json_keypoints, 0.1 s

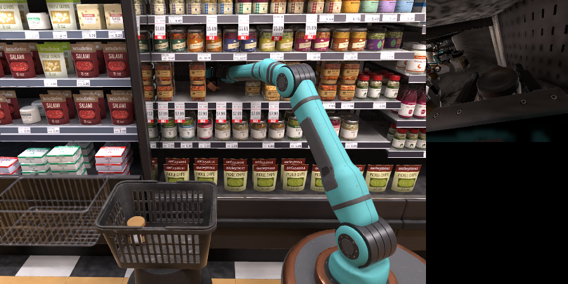R 654 -1007 974, 80 -60 -1, -60 -80 0, 71. Camera 523 729 1328, 2 -90 -43, -100 -2 -1
{"arm": {"points": [557.6, -935.6, 976.2, 681.2, -970.3, 974.3, 626.7, -1043.8, 974.7]}}

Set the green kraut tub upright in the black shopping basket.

{"arm": {"points": [558.7, -935.0, 977.7, 679.6, -974.0, 977.3, 629.2, -1040.7, 977.1]}}
